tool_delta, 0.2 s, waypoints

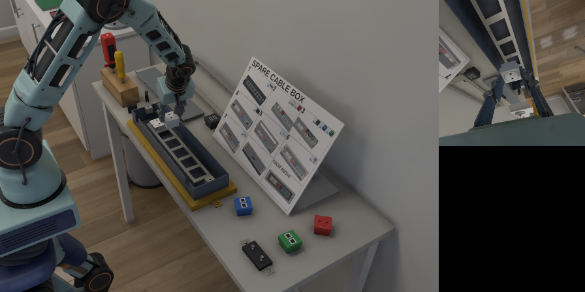R -153 837 1175, -19 89 42, -91 1 -42, 44. Base. Camera 974, 0 64 77, 100 0 0

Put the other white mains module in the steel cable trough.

R495512556495499489490
